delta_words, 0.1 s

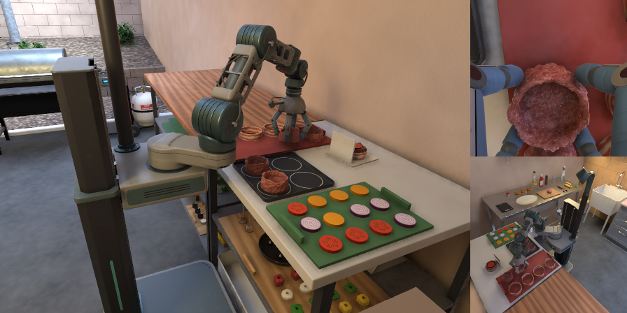R 230 470 1188, 0 100 0, 36 0 93, 82, tips 0 -49 157, 51 0 158, 0 52 158, -50 0 158. Base. Camera 527, 0 44 90, 100 -1 0

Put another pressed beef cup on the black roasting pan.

R right 1 up 16 near 47 tipaway 0 close 15t500503499i494500499m500494499r507500499 B500500500
